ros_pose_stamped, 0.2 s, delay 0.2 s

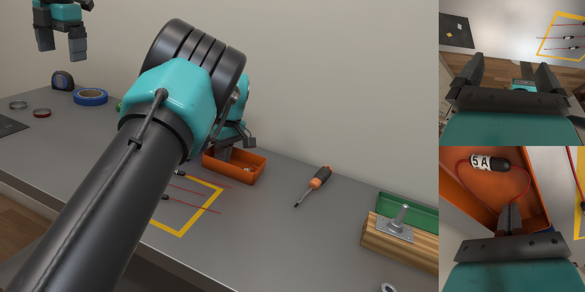R 789 -25 22, 0 0 -100, -95 32 0, 2. L 607 330 253, 0 0 -100, 0 -100 0, 94. Camera 106 -329 467, 79 37 -48, 48 -87 12
right_pose: {position: {x: 0.7891, y: -0.0246, z: 0.0220}, orientation: {x: 0.583, y: -0.813, z: 0.002, w: 0.001}}
right_gripper: {position: 0.0015}
left_pose: {position: {x: 0.6073, y: 0.3302, z: 0.2531}, orientation: {x: -1.000, y: 0.000, z: 0.000, w: 0.000}}
left_gripper: {position: 0.0940}

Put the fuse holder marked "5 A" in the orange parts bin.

right_pose: {position: {x: 0.7901, y: -0.0238, z: 0.0207}, orientation: {x: 0.534, y: -0.846, z: 0.003, w: -0.003}}
right_gripper: {position: 0.0004}
